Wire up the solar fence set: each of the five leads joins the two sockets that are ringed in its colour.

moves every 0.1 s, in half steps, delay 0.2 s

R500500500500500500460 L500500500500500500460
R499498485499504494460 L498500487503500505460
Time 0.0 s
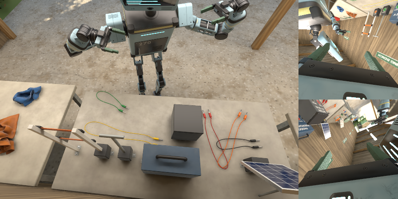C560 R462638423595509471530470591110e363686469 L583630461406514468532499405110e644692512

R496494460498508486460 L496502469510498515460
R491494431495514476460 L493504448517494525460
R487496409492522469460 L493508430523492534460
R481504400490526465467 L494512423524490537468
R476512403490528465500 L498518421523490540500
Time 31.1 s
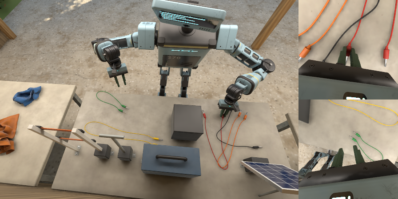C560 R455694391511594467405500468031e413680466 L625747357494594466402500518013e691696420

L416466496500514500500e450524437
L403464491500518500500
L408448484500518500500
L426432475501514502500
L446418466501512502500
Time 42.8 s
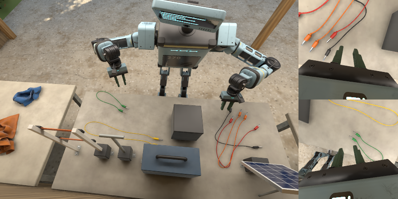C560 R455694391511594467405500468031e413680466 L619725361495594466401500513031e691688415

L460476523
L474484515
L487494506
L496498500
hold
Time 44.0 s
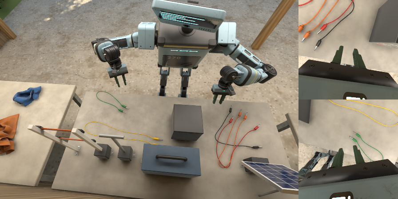C560 R457695390512594467406500467024e413680465 L606718368496594466401500511026e680690401

R565546431488480494500 L414518532489492501500e415474430
R565544431488480494500 L412518533487492500500e403468431
R563544432488478494500 L412520533487492500500e389462435
R563544432489478492500 L413520531487492502500e383456445
R563548432489480492500 L411522527489492501500e377456455
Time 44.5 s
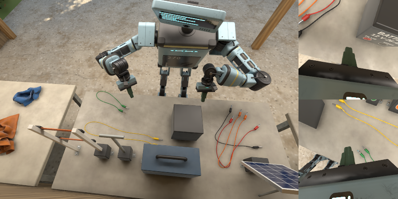C560 R472705373522590462413500451000e420696446 L584723376498590456400500504000e660685384

R563546432488480493500 L410522521489492501500e366450469
R562546435489478492500 L408524517489492501500e364444480
R562546435491478491500 L409522510487492502500e365442496
R562546435491480491500 L409522499487492500500e375464508
R563546437489480492500 L410526488488492499500e392494516
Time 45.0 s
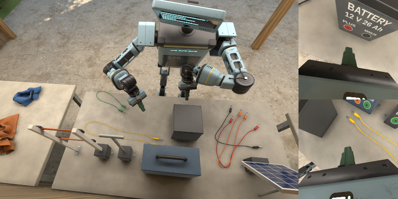C560 R490718355536584460425500434000e432709433 L560729382502584445400500496000e624671373

R565548436491480491500 L416528472488492499500e413514517
R566552438493480490500 L422530457488492499500e429522518
R565548440490480489500 L432530441488494499500e446522517
R563548446490482489500 L448530432488494499500e460520514
R559548456494484492500 L469528431489494501500e477520509
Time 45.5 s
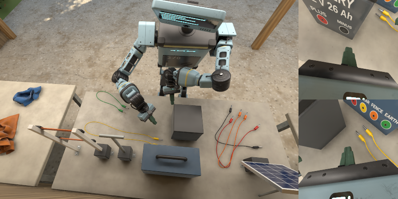C560 R508731337551578463440501420000e447716421 L536736377509576436401501487000e596669376

R551538467495486494500 L488522437491494500500e497526504
R537528480497490493500 L502518453493496499500
R523520489497494495500 L508514470
R510512498 L504508485
R504504500 L502502495
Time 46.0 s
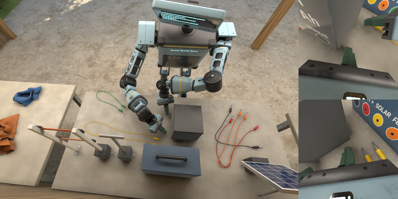C560 R524742327562571467453500412000e460720414 L528743360514570430402500481000e590675379

R500500500500500500500
hold
hold
hold
R511500499 L511500499
R521500497 L523500498
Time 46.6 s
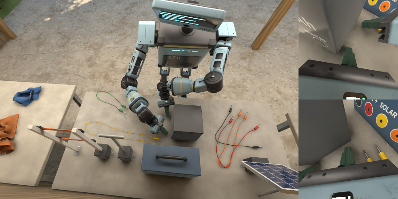C560 R525744326563571468454500411000e462720414 L529744358513570429402500482000e591676379

R522500496 L525498497
R519498498 L519498498
R515496499 L514496498
R513494498 L518494496
R513496498 L522494496
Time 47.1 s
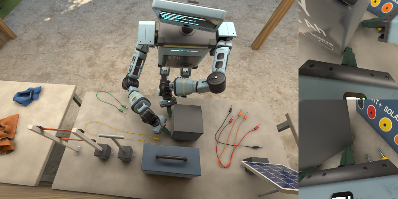C560 R529744326563571468454500411000e464721413 L532744358512570429402500483000e595675377

R515496499 L526492494
R517496499 L531492494
R521496499 L533492495
R525496497 L536492492
R527496496 L538492491
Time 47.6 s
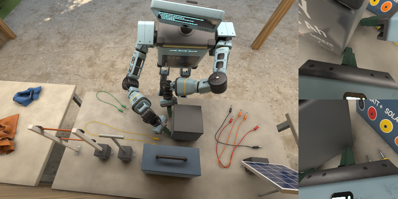C560 R530743326563571468454500411000e465720412 L533744358509571430401498485000e597675376

R529498495 L538492491
R531498496 L540492490
R531498496 L541492489495490494500
R533498495 L541492489
R536498496 L543492488e507488497
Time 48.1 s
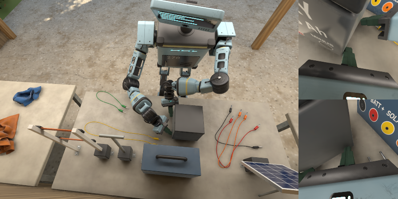C560 R532743326562571468454500411000e466720411 L535744358508571430401498486000e600675375

R536498496 L543494488
R536498496 L543494488
R538498495 L544494486
R538500495 L545494487
R540500496 L547494487
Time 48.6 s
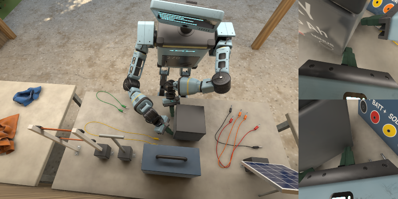C560 R533742325562571468454500411000e467720410 L537743358508571430401498486000e602674375

R540500496 L547494487
R540500496 L547494487
R542500495 L546494485
R542500495 L546494485
R542500495 L546494485
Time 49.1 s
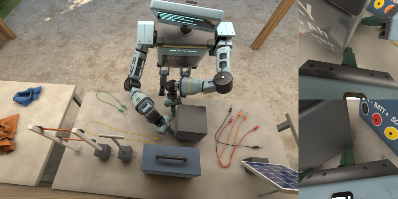C560 R536742325562572467454500411000e469720409 L539743358508571430401497486000e604673374

R542500495 L548494484
R544500495 L548494484
R545500496 L548494484
R545502496 L548494484
R545502496 L548494484
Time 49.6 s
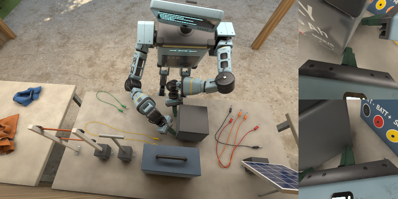C560 R538742325562572468454500411000e470720409 L541743358508571430401497486000e606673374

R547502496 L548494484
R547500496 L548494484
R547502496 L548494484
R548502495 L548494484
R548500495 L550494483e513488498
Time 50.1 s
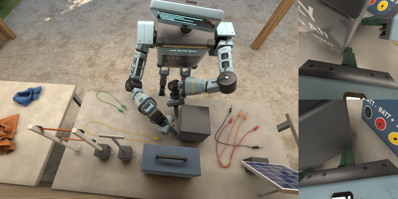C560 R540742324562572467454500411000e472720408 L544743358508571430401497486000e609673373

R548500495 L550494483e513488498
R548500495 L550494483e508492498
R548500495 L550496483
R550500494 L550496483
R551500496 L550494483
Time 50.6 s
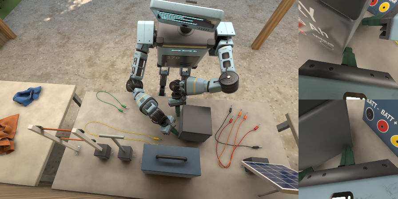C560 R542741324561572468454500411000e473719407 L546742357508571430401497486000e611671373

R551502496 L550494483
R551500496 L549496481
L545496483
hold
hold
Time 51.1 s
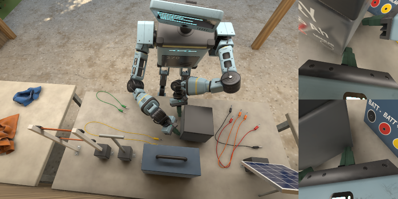C560 R544741324561572468454500411000e475719406 L549742357508571430401498486000e613671373

hold
hold
hold
hold
hold
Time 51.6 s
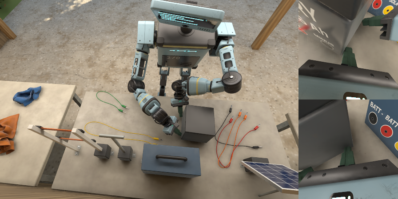C560 R546741323561572467454499411000e476719406 L551742357509571430401498485000e614671373

R530504499500498500500 L527498487499496498500
R534504497 L529498486500500500500
R539504497 L533498485498498501500
R540504496501498497500 L534498484
R544504495 L538498482
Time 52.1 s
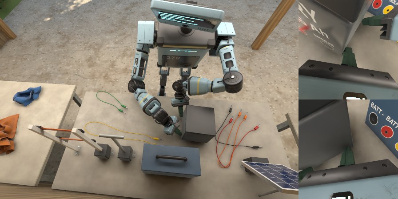C560 R547741323561572467454499411000e476719405 L551742357508571430401497486000e616670373

R547502496 L540498481497492495500
R548502495499498498500 L541498483
R548502495 L541498483
R550502494 L542498482
R551502496 L542498482497490495500
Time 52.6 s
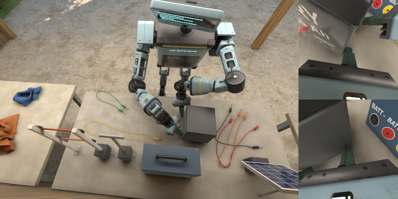C560 R548741323560573468454499411000e478718404 L552742356505572431401496488000e619670373

R553502495500496496500 L542498482
R551502496 L544498481
R553502495 L545498483496490495500
R554502497 L545498483e507490501
R554502497497498495500 L545498483
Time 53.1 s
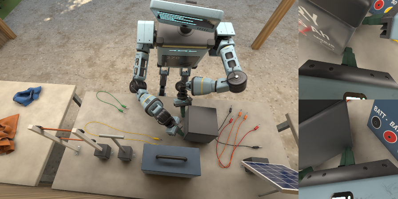C560 R550741322560574469455499411000e480717403 L554741356506572431401496487000e621670372

R556502496 L545498483497488493500
R556502496 L545498483
R556502496500496496500 L545498483
R556502496 L547498482
R556502496 L547498482
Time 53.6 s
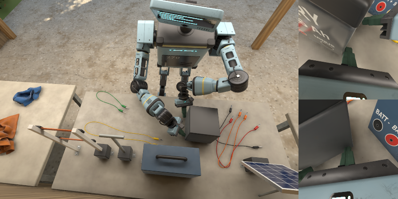C560 R553741322560573469455499411000e482716403 L557741355507572431401496486000e622669373

R556502497 L547498482
R556502497 L547498482
R558502497497496495500 L548498484497488495500
R558502497 L547498482
R558502497 L547498482495488494500
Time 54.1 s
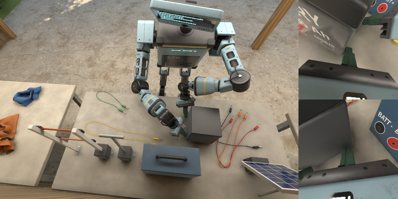C560 R555740321560574470456499410000e484715402 L559741355506572431401496486000e625669373

R558502497500496496500 L547498482
R558502497 L547498482
R558502497 L547498482
R558502497 L547498482497488493500
R558502497 L547498482
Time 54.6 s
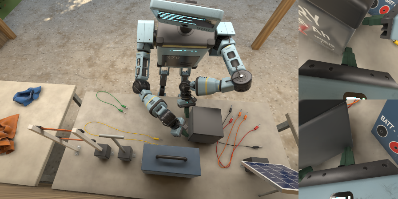C560 R557740321561574470457499410000e486715401 L561741354507572431401495485000e627669373

R560502496499496494500 L547498482
R560502496 L547498482
R560502496 L547498482
R561502498 L547498482
R561502498 L547498482497488495500
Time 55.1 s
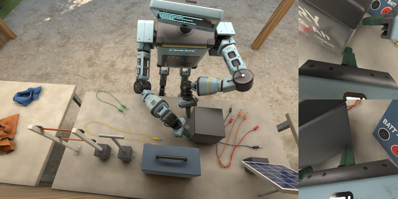C560 R559740320561574471458499409000e488714400 L563741354508572431401496484000e629668373

R561502498 L548498484e507490501
R561502498497496495500 L548498484495488494500
R559502498 L548498484
R557502499
hold
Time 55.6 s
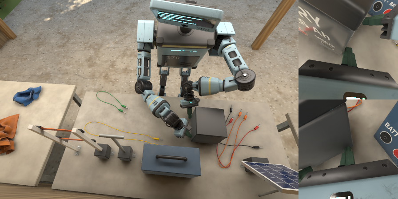C560 R562740319561574471458499409000e490713399 L565741353508572431402495483000e631667373

R540502501 L530500488
R525502501 L515500495
R508502503 L501500497
R495500504 L487500502
R477500507 L469500506
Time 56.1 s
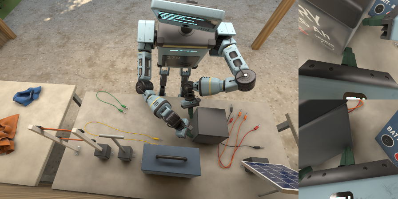C560 R564740319562573471459499409000e491713399 L567740352511571431402496481000e630668373

R461500507 L459500506e453502498
R469500504 L469500504
hold
hold
hold
